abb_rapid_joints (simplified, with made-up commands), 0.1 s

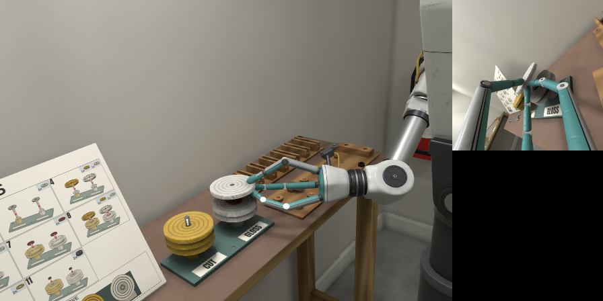R joints 46 42 -119 103 -87 -59 -45, 409 58 95, 73 69 0, 0 0 -100, 5, tips 0 -14 199, 5 3 197, -6 3 197. Torso joints 483. Base. Camera -158 565 515, 72 -57 -39, -65 -75 -10
MoveAbsJ [45.6,41.8,-118.7,103.4,-86.7,-59.3,-45.0], v10, fine, tool0;
g_MoveTo 5.2;
Set_thumb [0.0,-14.3,198.7];
Set_index [5.3,3.0,197.3];
Set_middle [-6.0,2.8,197.5];
Set_torso [482.5];
Set_base [0.0,0.0,0.0];

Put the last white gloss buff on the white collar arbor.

MoveAbsJ [45.3,41.5,-118.7,102.6,-87.0,-59.5,-44.5], v40, fine, tool0;
g_MoveTo 7.0;
Set_thumb [0.0,5.2,191.6];
Set_index [-1.8,-12.0,192.3];
Set_middle [1.2,-11.8,192.4];
